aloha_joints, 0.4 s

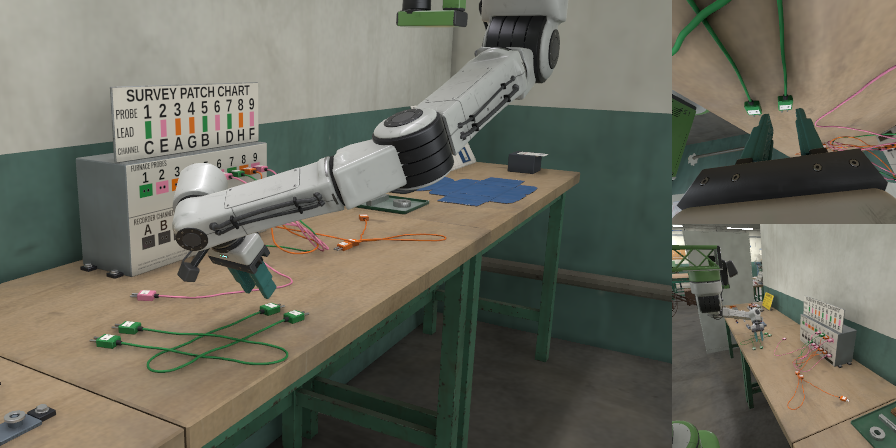R joints -90 69 101 63 -106 -88 122, 663 314 60, -4 -57 -82, 100 -8 0, 34. Torso joints 531. Base. Camera -16 1195 449, 50 -83 -24, -86 -52 2
[-1.563, 1.197, 1.768, 1.106, -1.852, -1.540, 2.123, 0.36, 0.531, 0.000, 0.000, 0.000]

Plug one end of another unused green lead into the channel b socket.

[-1.514, 1.172, 1.789, 1.089, -1.812, -1.554, 2.213, 0.36, 0.531, 0.000, 0.000, 0.000]
